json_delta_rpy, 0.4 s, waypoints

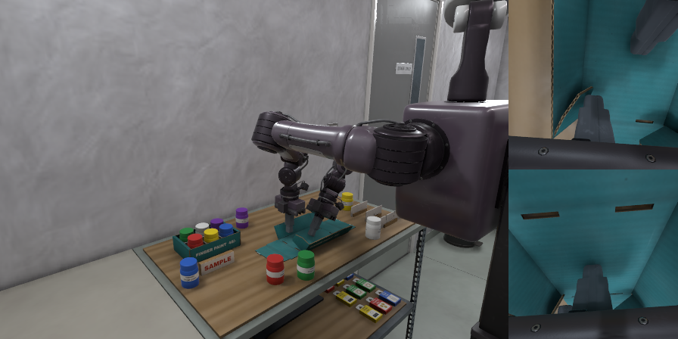R 493 11 27, -4 58 -81, -100 -7 0, 0. L 533 86 49, 0 0 -100, -100 -8 0, 0. Base. Camera -253 769 553, 80 -54 -26, -57 -82 -2

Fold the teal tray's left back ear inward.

{"right": {"position": {"x": -2.7, "y": 1.5, "z": -13.4}, "rotation": {"roll": -0.7, "pitch": 0.5, "yaw": -0.1}}, "left": {"position": {"x": -29.5, "y": -7.8, "z": 19.3}, "rotation": {"roll": -7.9, "pitch": -0.5, "yaw": 0.0}}}
